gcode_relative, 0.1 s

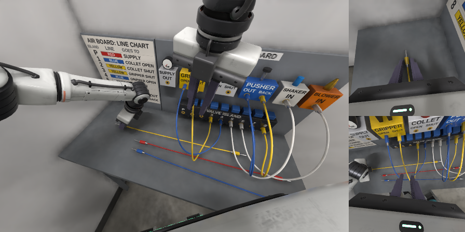R 363 -132 267, 18 -2 -98, -69 -71 -11, 24. L 569 143 21, 25 47 -85, 88 -48 0, 24. Base. Head -13 47. Camera 148 -18 484, 66 -16 -73, -23 -97 0

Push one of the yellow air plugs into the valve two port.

T2 G91 G1 X0.1 Y0.2 Z-0.8
